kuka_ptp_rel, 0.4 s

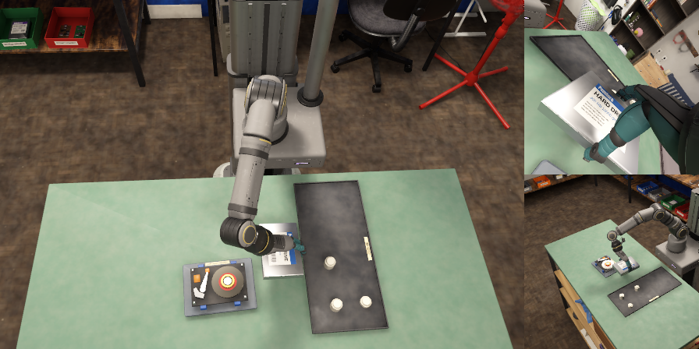R joints 6 35 -8 79 41 80 -118, 509 11 100, 0 0 -100, -5 100 0, 81, tips 14 -14 101, 18 97 99, 3 95 103. Torso joints 519. Base. Camera 899 -90 1190, -50 5 -87, 5 100 3

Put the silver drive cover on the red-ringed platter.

PTP_REL {A1 2.98, A2 -1.95, A3 -2.18, A4 3.83, A5 4.85, A6 -7.00, A7 6.36}
SET_thumb({thumb_x -1.7, thumb_y -0.4, thumb_z 0.1})
